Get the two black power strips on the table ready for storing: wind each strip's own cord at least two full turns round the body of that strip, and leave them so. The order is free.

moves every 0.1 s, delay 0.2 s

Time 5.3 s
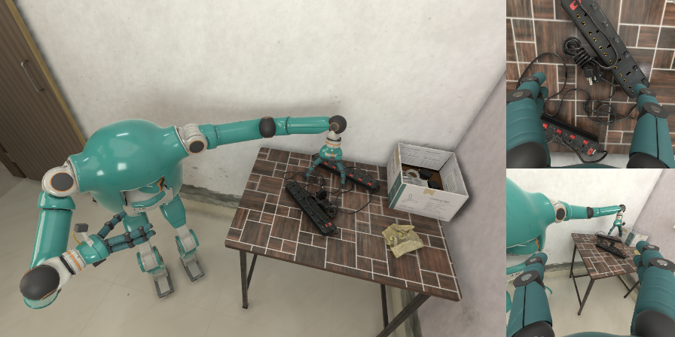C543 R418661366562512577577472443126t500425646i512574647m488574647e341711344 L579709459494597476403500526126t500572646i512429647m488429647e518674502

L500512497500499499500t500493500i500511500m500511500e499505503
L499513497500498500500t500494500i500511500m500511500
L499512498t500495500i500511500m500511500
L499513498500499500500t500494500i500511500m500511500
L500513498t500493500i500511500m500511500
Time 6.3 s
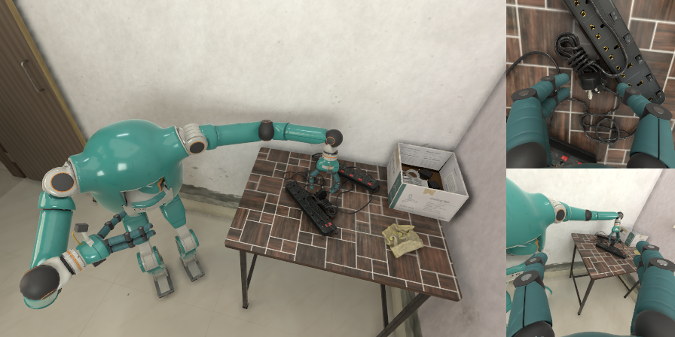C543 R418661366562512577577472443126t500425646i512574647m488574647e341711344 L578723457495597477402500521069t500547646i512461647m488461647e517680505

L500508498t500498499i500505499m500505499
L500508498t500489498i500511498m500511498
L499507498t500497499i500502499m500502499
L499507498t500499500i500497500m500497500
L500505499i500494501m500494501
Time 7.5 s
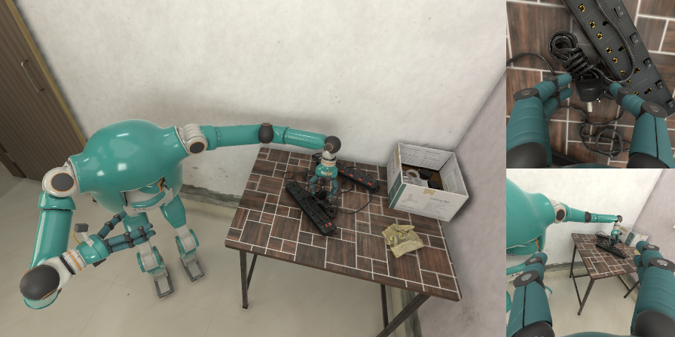C543 R418661366562512577577472443126t500425646i512574647m488574647e341711344 L578730455495597476402500521053t500536645i512465647m488465647e516684504

Lt500489497i500508498m500508498
Lt500479492i500516495m500516495
Lt500472488i500522492m500522492
Lt500475489i500516494m500523491
Lt500476490i500510497m500527491
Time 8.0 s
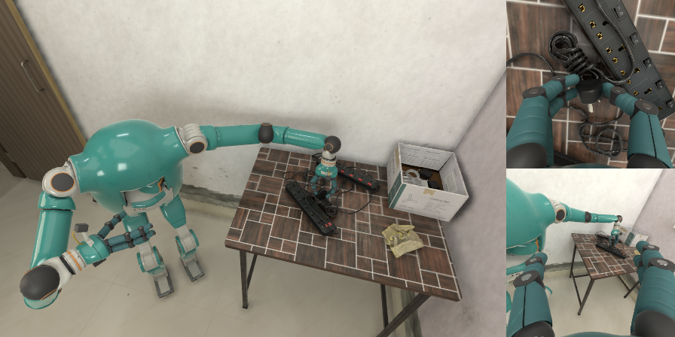C543 R418661366562512577577472443126t500425646i512574647m488574647e341711344 L578730455495597477402500521031t500524645i512478645m488474646e516684504

Lt500478491i500507499m500527491
Lt500479492i500506499m500526491
Lt500480493i500505499m500525492
Lt500482494m500521494
L500496500t500483494i500503499m500520494
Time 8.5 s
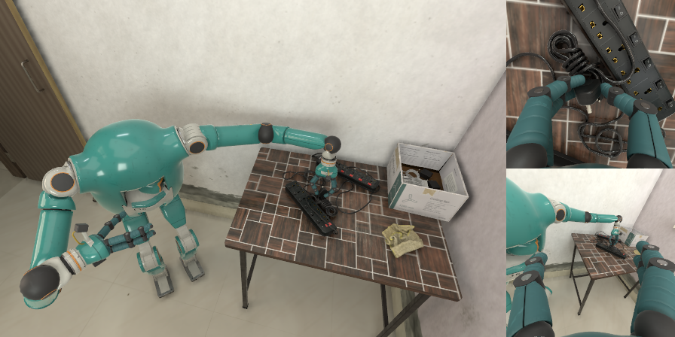C543 R418661366562512577577472443126t500425646i512574647m488574647e341711344 L578730455495597477402500521026t500522644i512484644m488473647e516684504

L500490500t500484494m500519494
L500486500500500499500t500486495i500502500m500518495
L500484499t500487495i500501500
L499480499
L499475499t500488496i500501500
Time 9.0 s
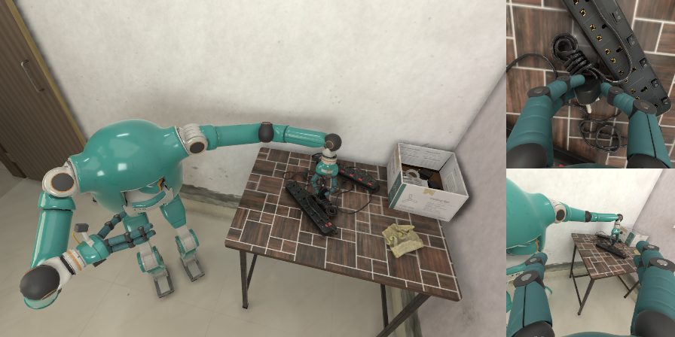C543 R418661366562512577577472443126t500425646i512574647m488574647e341711344 L578726455495597477402500521027t500522644i512483645m488473647e517682505

L498473499
L498473499
L499472499t500489496i500500499
L499472500m500517495
L498479500i500499500
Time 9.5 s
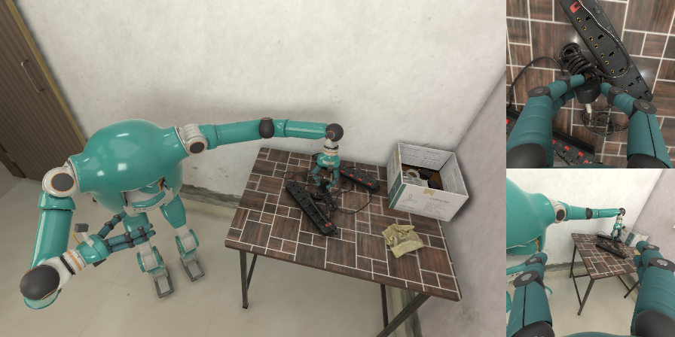C543 R418661366562512577577472443126t500425646i512574647m488574647e341711344 L577713455496597476402501521027t500522644i512483645m488473647e517676504

L499490500m500520494
L500498500t500488496i500501500m500521493
hold
Lm500520494
Lm500518495
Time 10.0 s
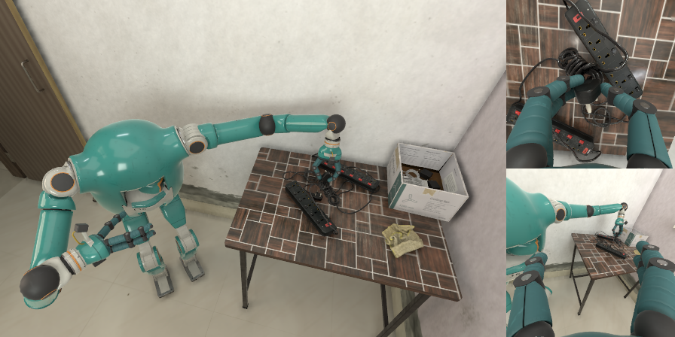C543 R418661366562512577577472443126t500425646i512574647m488574647e341711344 L577705454495597477402500521027t500522644i512483645m488473647e518671503

Li500499500
L499499500
Re500499500 L493491495499505500500e499490503
L484481489499512501500e497480503
L478480486500517500500e498479502
L478489485500518500500t500489496m500519494e499486501
L480496486500518501500
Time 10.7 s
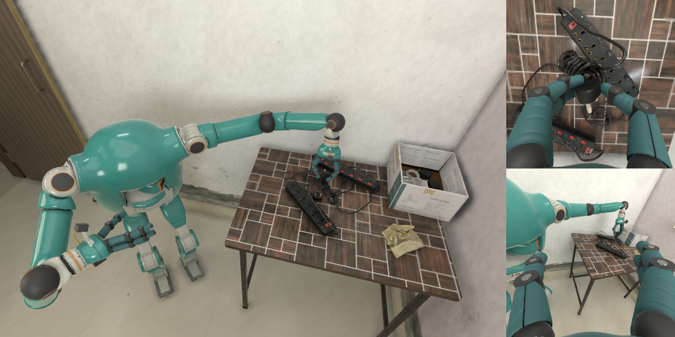C543 R418661366562512577577472443126t500425646i512574647m488574647e341711344 L574701452493597476404500529027t500522645i512483645m488473647e517667504

L480500487500518501500
L480501487500518500500e500494499
L480500487500517500500e499492500
L479500487500518501500e499494499
L480500487499518501500e501494496
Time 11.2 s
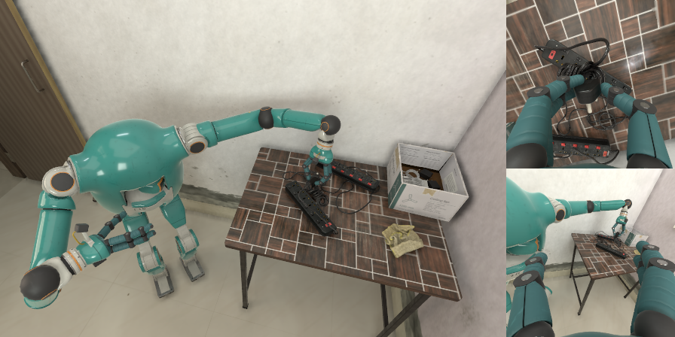C543 R418661366562512577577472443126t500425646i512574647m488574647e341711344 L563698445486597480418500557027t500522645i512483645m488473647e517662504

L481500487500518500500
L480500488500518500500t500487495i500501500m500521493
L480499487499518500500
L480501487500518501500
L479501486500518501500m500519494
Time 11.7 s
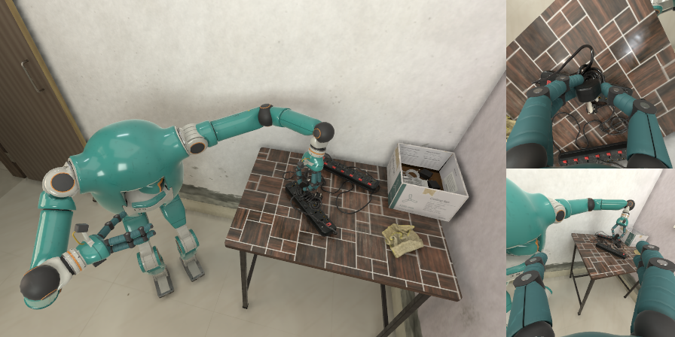C543 R418661366562512577577472443126t500425646i512574647m488574647e341711344 L551698438480597487444500583028t500522645i512482645m488473647e517659502

L478501485499517500500e496474493
L477504485499517500500i500501500m500521493e491459488
L475507483500517500500e488455483
L474507481500517500500
L473508480500518501500t500487496m500520494
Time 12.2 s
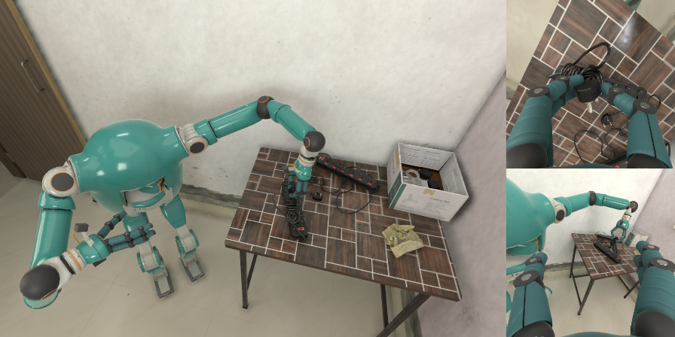C543 R418661366562512577577472443126t500425646i512574647m488574647e341711344 L538700430476597494476500597028t500522645i512482645m488473647e514645498

L473507480499518501500
L472508481499518500500
L472507481499518500500i500501500m500518494
L473507481500517501500
L473508481500517501500t500488496i500499500
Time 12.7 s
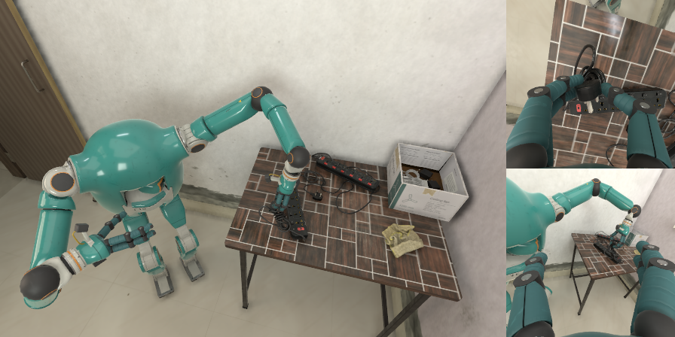C543 R418661366562512577577472443126t500425646i512574647m488574647e341711344 L523704420476597503510500600028t500523645i512482646m488474647e510631486

L474508482499517500500m500517495e497496479
L477511485499514500500t500489496e501503484
L484515490500509501500i500501500m500519494e504508488
L491519495500505501500t500488496e504508491
L496520498t500487496i500502500m500520494
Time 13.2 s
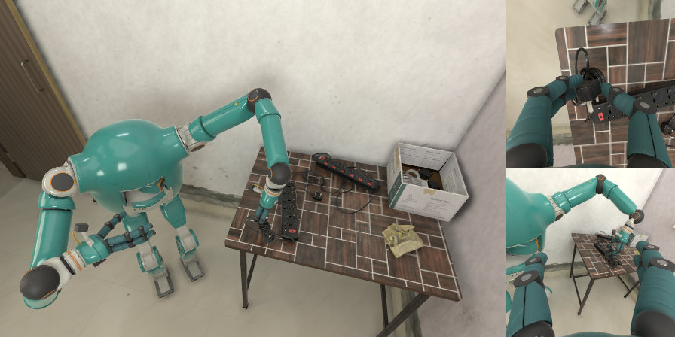C543 R418661366562512577577472443126t500425646i512574647m488574647e341711344 L509709411478597510539500592028t500523645i512481646m488474646e507627474

L501518500
L508517502499500500500
L511516503t500488496i500501500m500517495
L512515503
L511514503
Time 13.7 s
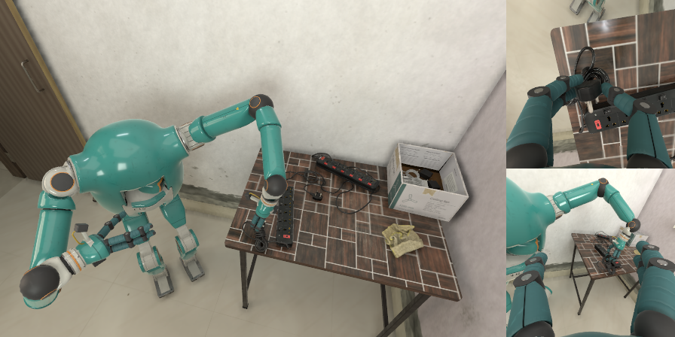C543 R418661366562512577577472443126t500425646i512574647m488574647e341711344 L508720410478597511543500590028t500523645i512481646m488474646e509631470

L509513503t500489497i500499500
L508513502t500492498i500497501m500514496
L507513502t500493498i500497500m500513496e505511498
L505509501t500492498i500498500m500514496e505510502
Lt500491497i500505497
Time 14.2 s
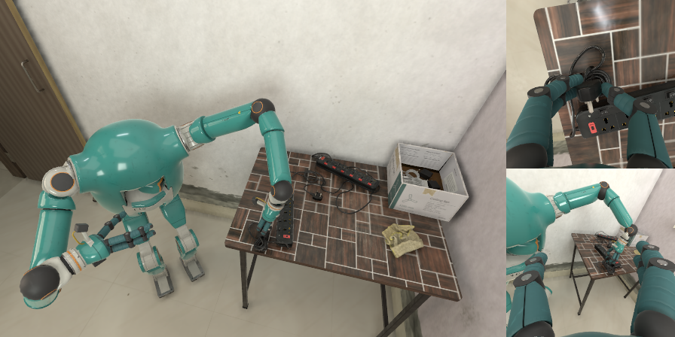C543 R418661366562512577577472443126t500425646i512574647m488574647e341711344 L513728411478597511543500590029t500523645i512481647m488474646e510634468

Lt500486495i500509496m500514497
Lt500483494i500510496m500516496
Li500508498m500517496
hold
Li500504499
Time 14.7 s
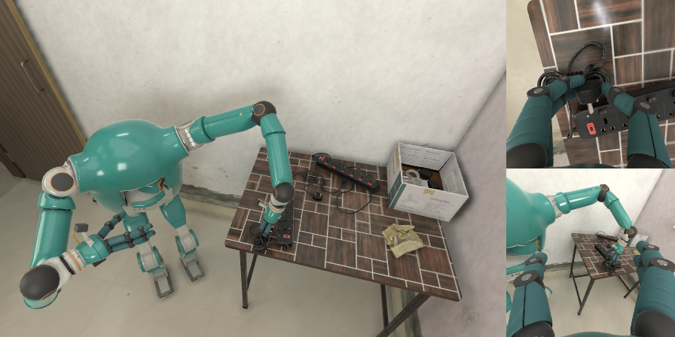C543 R418661366562512577577472443126t500425646i512574647m488574647e341711344 L515730411478597510543500590027t500523645i512485644m488473646e512636469

Lt500485495m500517496
Lt500486495i500503499m500516496
Lt500487496i500502500
Lt500488496m500515496
Lm500515497
Lt500489496i500502499
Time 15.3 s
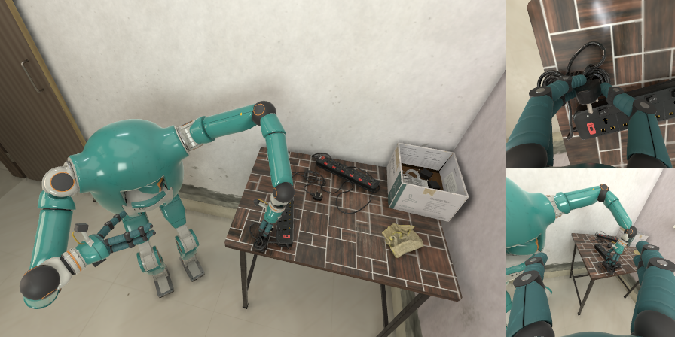C543 R418661366562512577577472443126t500425646i512574647m488574647e341711344 L515729411478597510543500590026t500522645i512486644m488473647e512636469

Lt500489497i500501499m500514497
hold
Lt500490497
hold
hold
